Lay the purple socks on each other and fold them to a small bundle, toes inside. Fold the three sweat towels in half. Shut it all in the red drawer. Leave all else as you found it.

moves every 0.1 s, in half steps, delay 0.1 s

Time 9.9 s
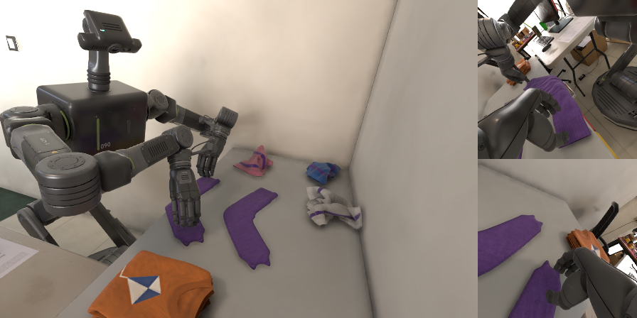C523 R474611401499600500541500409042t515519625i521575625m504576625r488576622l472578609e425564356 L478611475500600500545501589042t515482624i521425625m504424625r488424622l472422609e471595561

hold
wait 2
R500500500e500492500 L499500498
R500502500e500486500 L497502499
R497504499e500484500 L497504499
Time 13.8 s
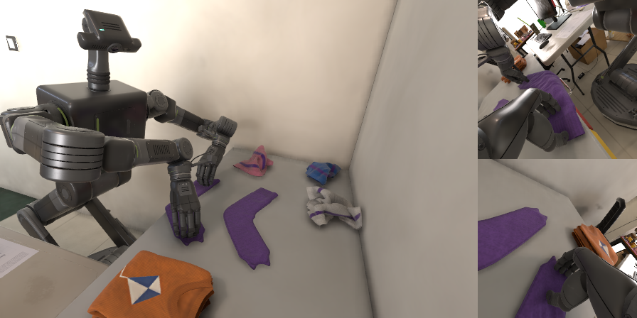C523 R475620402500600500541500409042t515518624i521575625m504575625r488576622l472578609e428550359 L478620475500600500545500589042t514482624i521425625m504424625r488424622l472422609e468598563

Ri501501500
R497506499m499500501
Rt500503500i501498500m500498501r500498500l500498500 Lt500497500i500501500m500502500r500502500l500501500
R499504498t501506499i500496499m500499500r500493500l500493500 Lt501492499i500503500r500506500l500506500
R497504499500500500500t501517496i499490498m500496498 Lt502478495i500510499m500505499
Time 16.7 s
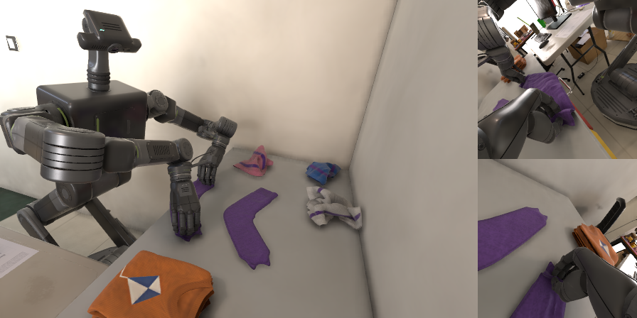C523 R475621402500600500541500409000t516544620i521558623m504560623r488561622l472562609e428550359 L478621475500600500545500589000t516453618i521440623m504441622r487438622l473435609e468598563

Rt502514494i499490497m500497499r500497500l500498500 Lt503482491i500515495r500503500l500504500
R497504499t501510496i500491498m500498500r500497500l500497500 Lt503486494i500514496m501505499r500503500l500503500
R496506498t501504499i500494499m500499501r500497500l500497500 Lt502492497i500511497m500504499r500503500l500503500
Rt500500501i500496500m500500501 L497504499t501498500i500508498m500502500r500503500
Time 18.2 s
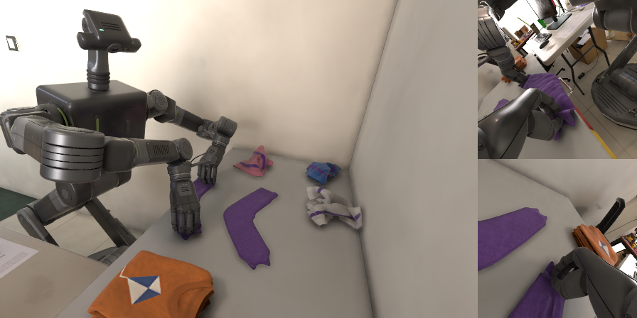C523 R475621402500600499541499409000t516545622i524557625m504554623r488554622l473555609e428550359 L477621475500600499545501589000t514453620i519441625m504443624r487446622l472444609e467598563

Rt504531480i494481491r500498500l500499500 Ll500501500
R499504498t504518488i495489495m500493497l500498500 Ll500501500
Rt505515491i498488495m500494498 Lt504471482m502510496r500501500l500501500
Rt502480510i501509504m500504503r500498500l500498500
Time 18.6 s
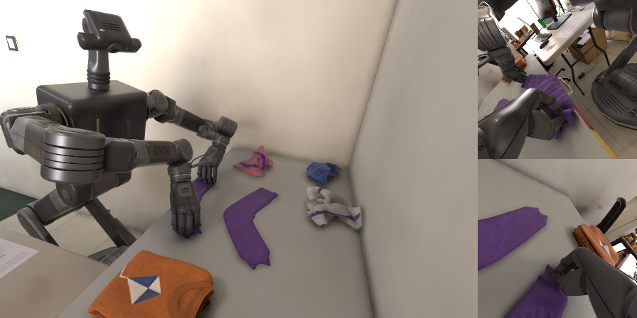C523 R475621402500600500541500409000t514561614i522548621m504551622r488552622l473554610e428550359 L478621475500600499545501589000t518453620i527442625m503445624r487447622l472445609e467598563

R497498499t500483510i498505504m500500503r500495500l500495500 L497498499500500500500i493522490
Lm500510495r500501500l500501500
Rt501487508i499501503m500498502
Rt501488507i499498501m501496501 Lt504471482i497525489
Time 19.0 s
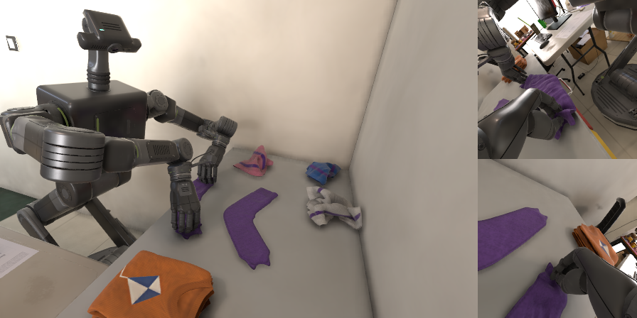C523 R475621402500600500541500409000t514558618i522550625m503550625r488547622l472549610e428550359 L478620475500600499545501589000t517452620i522440626m504446624r487448622l472446609e467598563

Rt501489505i499496499
Rt502498500i498492497m501496498
Rt504516491i497480491m501491495
Rt506530481i495473486m502487492
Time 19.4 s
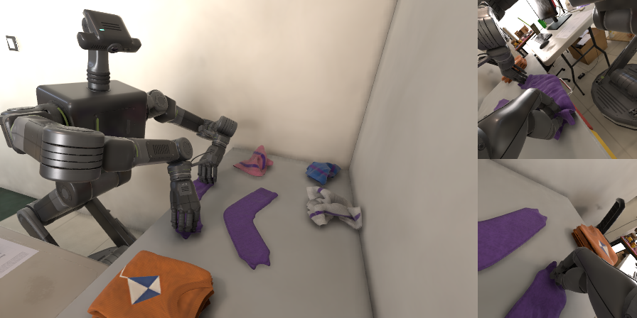C523 R475620402500600499541499409000t514556620i522552626m504548625r488547622l472549610e428550359 L478620475500600499545501589000t516452621i521440626m503446624r487449622l472447609e468598563

Rt507530481i496473486m502487493
hold
Lt504470481
hold
Lr500501500
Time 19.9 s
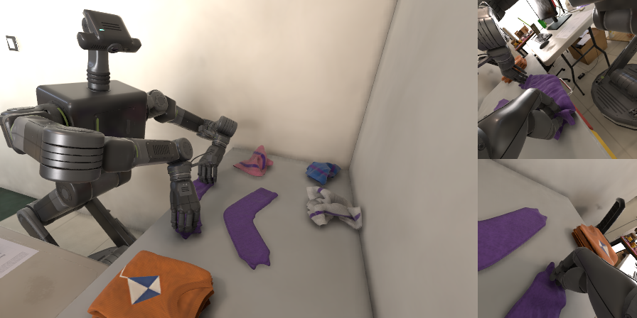C523 R475620402500600499541499409000t513560619i522549625m504547625r488547622l472549610e428550359 L478620475500600499545501589000t516452621i521440626m503446624r487450622l472447609e468598563

Ll501501500
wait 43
R498498501t507525483i496478488m502488493
R498492501t505513493i497484493m501493496r500502500l500502500
R497486499t502489503i499500499m500505500r500508500l500507500
R496482500t502482505i499502500m500504500r500505500l500505500
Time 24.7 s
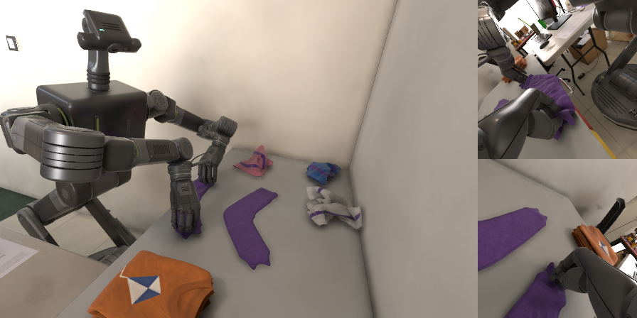C523 R475620402500600500541500409000t513560619i522551626m503547625r488548622l473550609e427549359 L478620475499600499545501589000t516452621i521440626m503446624r487450622l473448609e468598563

R496480500t502477505i499506500m501508500r500508500l500507500
R497482502t501484505i499502500m501504501r500501500l500501500
R497486502499500498500t501480506i500507501m500509502r500505500l500506500
R495492503497500499500t500483505i500504500m499507502r500501500l500501500e505480511
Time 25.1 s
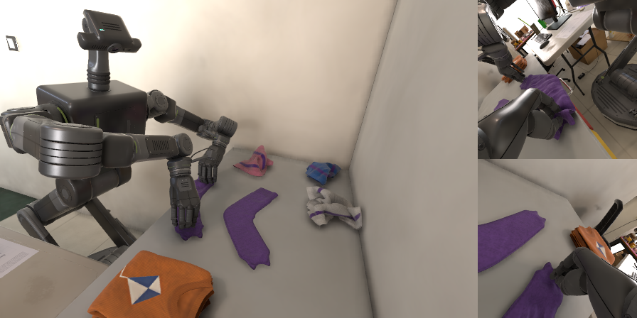C523 R475617402500600500541500409000t514555618i522552626m504548623r488555622l472556609e427548359 L478620475500600499545501589000t516452621i521440626m503446624r487450622l473448609e468598563

R496494505496500498500t500477505i500505500m499511502r500506500l500506500
R494494506496500498500t499482505i501505501m500507503r500499500l500499500
R494496509496500498500t499478504i501512502m499512503r500504500l500505500
R495496508496500498500t498482505i502508502m499509504r500499500l500500499e509484518
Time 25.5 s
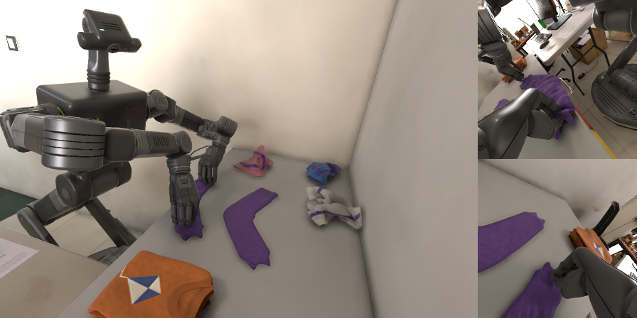C523 R474616403501600497541497409000t514553617i522550625m504549622r488558622l472559610e428545362 L478620475500600499545501589000t516452621i521440626m503446624r487450622l473448609e467597563

R495498508496500498500t498476505i502515504m499513504r500506500l500506500e509480518
R494498509t498481505i503510502m499510504r500501500l501500500e509478521
R494500509497500499500t497475505i504517504m499513504r500506500l500505500 Li498526488
R497496507t499478503i502517502m500515502r500509500l500509500
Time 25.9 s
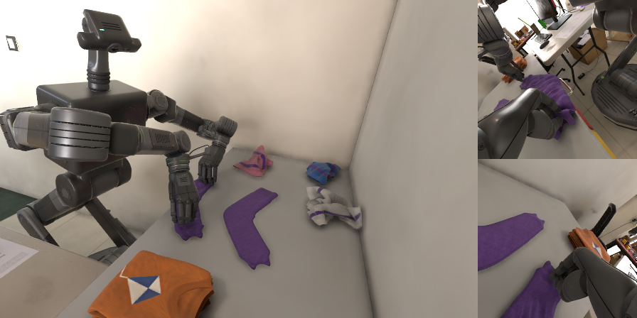C523 R473615405502600495541494409004t512538620i524556627m503558625r488561622l473563609e430541365 L478620475500600499545501589000t516452621i521440626m503446624r487450622l473448609e467597563

Rt501482501i501519501m501515500r500513500l500511500
Rt502482502i500519500m501515500r500517500l500513500 Lm501511495
R497498499t502485501i499519498m501516499r500516500l501513500
Rt501490502i498515498 Lt504470481
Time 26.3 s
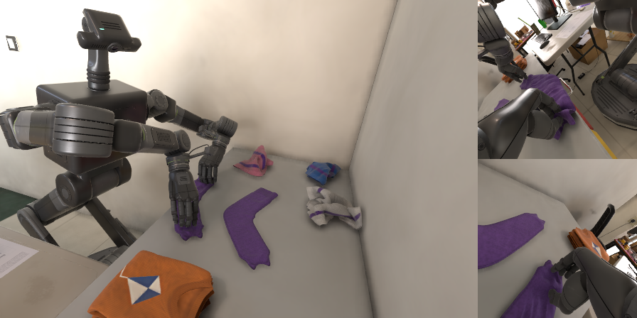C523 R473615406502600494541493409044t513516622i525573630m503575626r488577622l472576609e430541366 L478620475500600499545501589000t517452621i522441626m503446624r487450622l473448609e467597563

Ri497510498
Rt501499501i498503498l500505500
Rl499504500
hold
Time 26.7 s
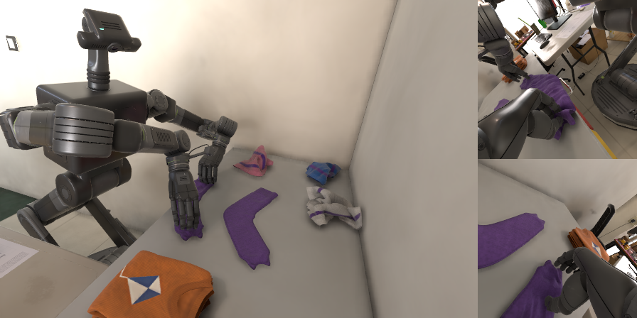C523 R473615406502600494541494409062t514508624i522585627m504584625r488585622l473586609e430541366 L478620475500600499545501589000t517452621i522441626m503446625r487450622l473448609e467597563

R497500499t501501501i499499499
R498502501
R499504506i499500499
R500504507
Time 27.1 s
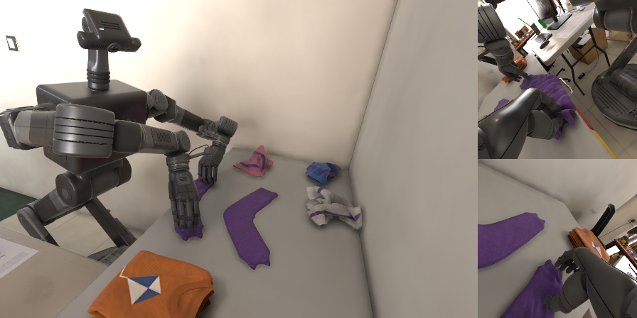C523 R473616406502600494541494409060t515509624i521584626m504585625r488585622l472587609e431542366 L478620475500600499545501589000t517452621i522441626m503446625r487450622l473448609e467597563

R499506506
R498508504
R497510502
R498510501
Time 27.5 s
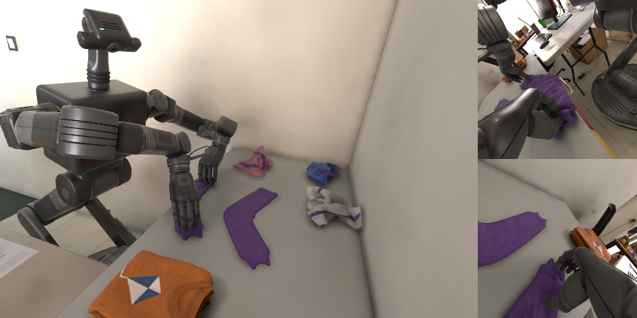C523 R473618407503600494541493409060t515510625i521584625m504585625r488585622l472587609e432543367 L478620475500600499545501590000t517452621i522441626m503446625r487450622l473448609e467597563

R498510501
R497510499
R497510499
R497508499
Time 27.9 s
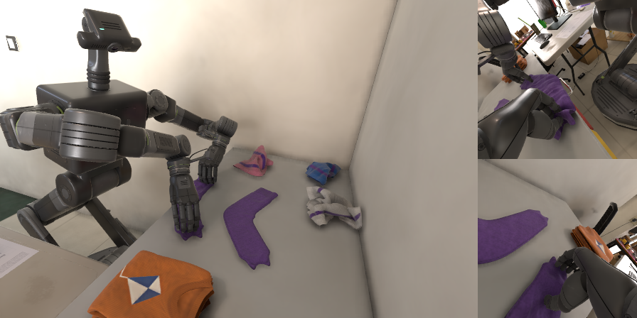C523 R474620408503600494541494409060t515510625i521584625m504585625r488585622l472587609e432544367 L478620475500600499545501589000t517452621i522441626m503446625r487450622l473448609e467597563

R497498499 L497498499
Rt500499500
hold
hold
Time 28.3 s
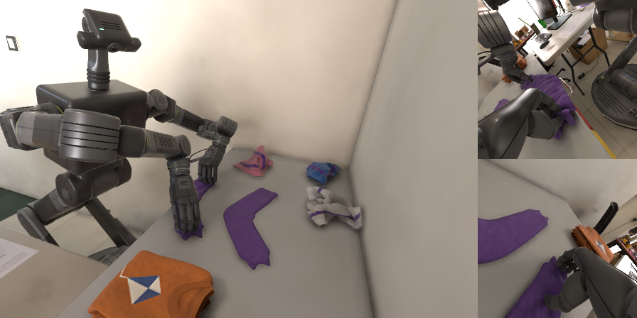C523 R473620408502600494541494409060t515510624i521584625m504585625r488585622l472587609e432544367 L478620475500600499545501589000t517452621i522441626m503446625r487450622l473448609e467597563

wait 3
R499502498
R499504498
R497506499
hold
Rt501499500
hold
hold
Rt501502500i500497500m500497500r500497500l500497500
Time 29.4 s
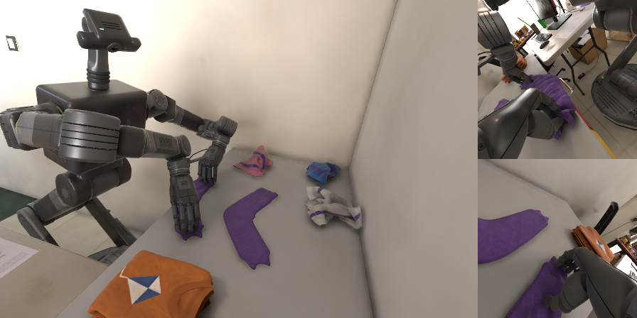C523 R474620408502600495541494409060t515510624i521584625m504584625r488585622l472587609e432544367 L478620475500600499545501589000t517452621i522441626m503446625r487450622l473448609e467597563

Rt501504500i500498500m500499500r500494500l500494500
Rt501512500i500494500m500497500
Rt500504500i500498500m500499500r500497500l500498500
Rt501510500i500495500m500497500r500497500l500497500
Rt500501500i500498500r500499500l500500499
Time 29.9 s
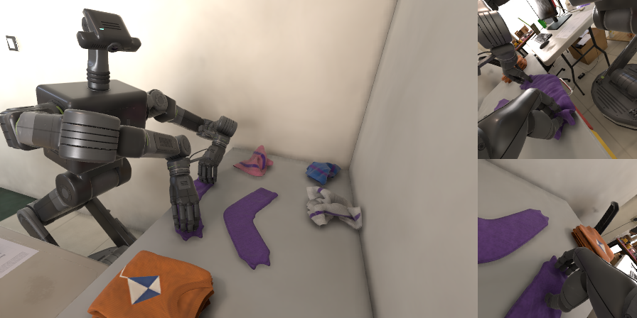C523 R473620408502600495541494409049t515515624i521578625m504580625r488578622l472580609e432544367 L478620475500600499545501589000t517452621i522441626m503446625r487450622l473448609e467597563

Rt501505500i500497500m500499500r500496500l500496500
Rt501513498i500494499m500496499r500496500l500497500
Rt500503500i500498500m500495500r500498500l500498500
Rt500504500i500498500m500498500r500497500l500497500
R498504497t501510499i500494500m500496500r500496500l500496500
Rt501518496i500489498m500495499
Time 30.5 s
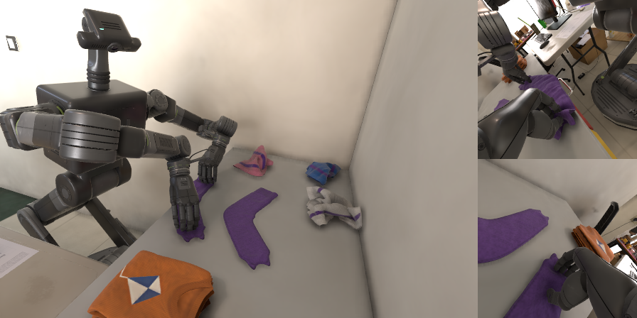C523 R474620408502600495541494409040t515521624i521575625m504577625r488574622l472576609e432544367 L478620475500600499545501589000t516452621i522441626m503446625r487450622l473448609e467597563

Rt501518496i500490498m500494499r500496500l500496500
Rt501515496i500491498m500494499r500496500l500496500
R499502498t500504500i500496500r500495500l500495500
R497502499t500497502i500499501m500497500r500495500l500495500
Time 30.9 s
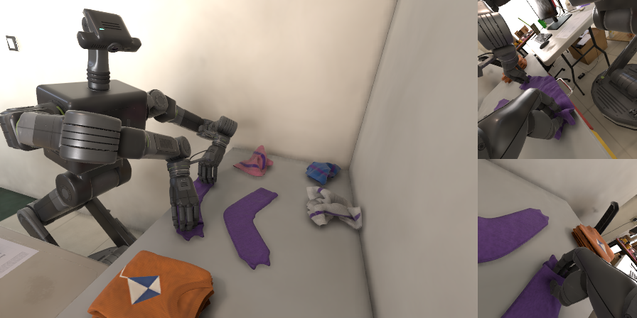C523 R473621407502600494541494409012t517539620i521563623m504570624r488569622l472571609e432545367 L478620475500600499545501589000t517452621i522441626m503446625r487450622l473448609e467597563

R497502499t499493503i500501501m500499501r500496500l500496500
R497504499t499493502m500499501r500496500l501496500
R497506499500500500500t499493502
R497506499t499493502i500502501r500498500l500498500
Rl500499500
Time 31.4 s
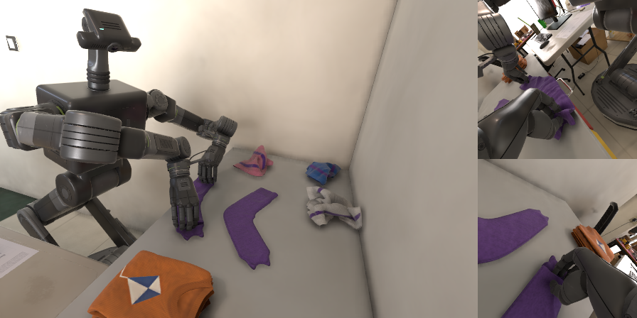C523 R474621407503600493541493409014t516537621i521563624m504568624r488562622l472564609e432545367 L478620475500600499545501589000t516452621i522441626m503446625r487450622l473448609e467597563

Rt499491503i500503501r500501500l500501500
Rt499489503i500505501m500501501r500505500l500505500
Rt499488503i500506501m500502501r500507500l500507500
R496504500t499487503i500506501l500506500
Rt499486503
R496506500t499491502i500501500r500498500l500498500
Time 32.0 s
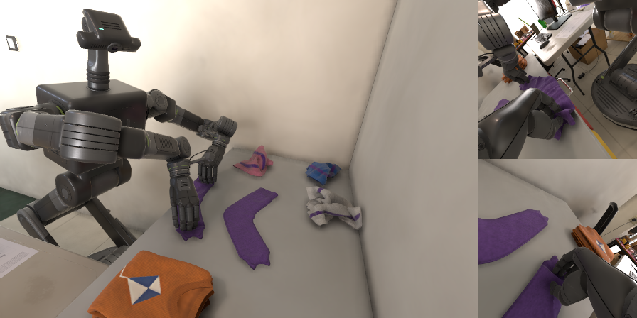C523 R474621407503600494541493409021t516533622i521569625m504569625r488569622l472571609e432544367 L478620475500600499545501589000t516452621i522441626m503446625r487450622l473448609e467597563

Rt500501500i500495499m500498499r500494500l500494500
R496506500t501510498i500491498m500496499
Rt502516495i500489497m500494498
hold
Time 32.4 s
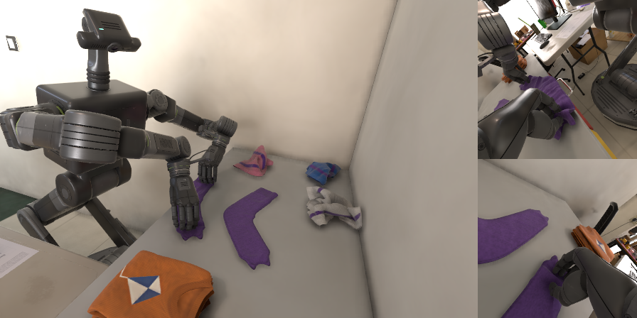C523 R474621408503600494541493409014t516537622i521563624m504567625r488564622l472566609e432545367 L478620475500600499545501589000t516452621i522441626m503446625r487450622l473448609e467597563

Rt501510497i500494499m500496499r500498500l500498500
R497502499
R497504499m500498500r500498500l500498500
Rt500506498i500495499m500497500r500497500l500497500
Rt500503499i500496499m500498500
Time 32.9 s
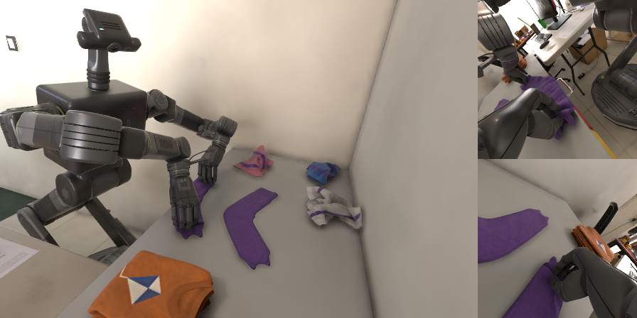C523 R474621407503600493541493409001t517544620i521559624m504561623r488560622l472562609e433545367 L478620475500600499545501589000t516452621i522441626m503446625r487450622l473448609e467597563

Rt500505499i500495499m500498500
R497506499t500507497i500494498m500498500r500499500l500498500
Rt500508497i500493498r500499500
Rt500509497m500498500r500498500
Ri499493498
Rm500498500l500499500
R497504499t500509496i499492498m500497500r500499500
Rl500498500
Rt501510496i500491497r500499500
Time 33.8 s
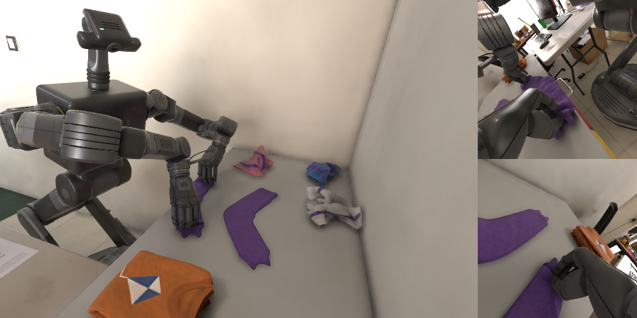C523 R474621407503600493541493409000t516545621i521559624m504558624r488557622l472559609e433545367 L478620475500600499545501589000t516452621i522441626m503446625r487450622l473448609e467597563

R497506499i500491497r500499500
Rm501498499r500499500
hold
Ri500490497r500499500l501499500
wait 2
R498500501t500511495 L499494498
R499494503m500498499 L499488498
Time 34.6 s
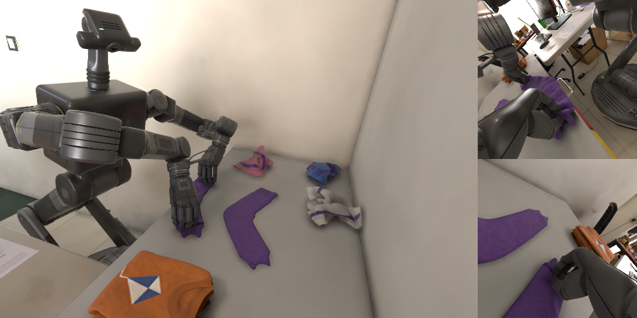C523 R474621407503600493541493409000t517545621i522558625m505557624r488555622l473557609e433545367 L478620475500600499545501589000t516452621i522441626m503446625r487450622l473448609e467597563

R499486503 L498482497
R499480503 L498478497
R499476503 L497476495
R498476504 L498476497
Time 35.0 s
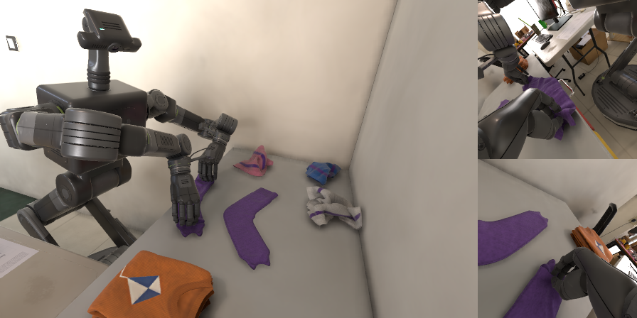C523 R474618408503600494541493409000t517545621i522558625m505557623r488555622l473557609e432543368 L478616474500600499545501589000t516452621i522441626m503446625r487450622l473448609e469596562

R499474503 L500476496
R499472503 L501474494
R499472503 L501472494
R499472503 L501472494
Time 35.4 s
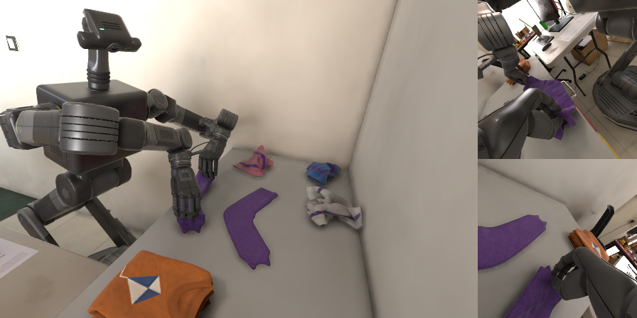C523 R474613409503600494541493409000t517545621i522558625m505557623r488555622l473557609e432540368 L478612473500600499545501589000t516452621i522441626m503446625r487450622l473448609e471596560

R499472503 L503472493
R500472500 L504472495
R499472498500502500500 L506472494
R501470497 L507472493500502500500
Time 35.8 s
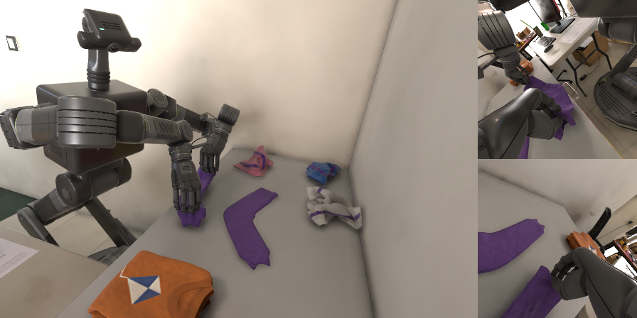C523 R475607409503600494541493409000t517545621i522558625m505557623r488555622l473557609e431537368 L480606472500600499545501589000t516452621i522441626m503446625r487450622l473448609e474594557

R502472496500504500500 L509472492500504500500
R504472495500504500500 L513472491500506500500
R508472495500504500500 L518474491502506499500
R512474492500504500500 L521474489502506499500
